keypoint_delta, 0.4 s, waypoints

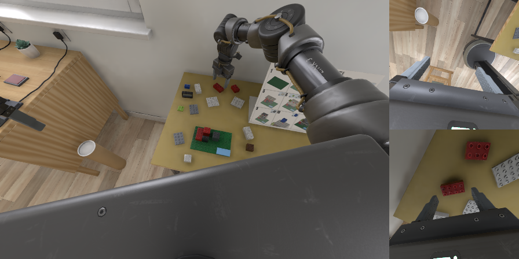R 148 565 606, 0 100 0, 64 0 -77, 80. L -466 305 177, 0 100 0, 99 0 -12, 110. Camera 626, 0 89 46, 100 0 0

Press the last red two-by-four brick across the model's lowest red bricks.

R498520504502500499500499498 L500500500
